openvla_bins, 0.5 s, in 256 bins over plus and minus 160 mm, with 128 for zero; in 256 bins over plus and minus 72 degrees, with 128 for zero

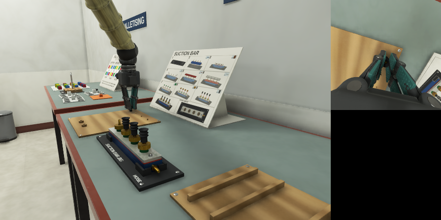R -153 -22 967, 2 97 24, 86 -14 50, 12. Camera 1019, -2 -97 -24

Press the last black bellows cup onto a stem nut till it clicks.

128 112 123 128 128 128 0
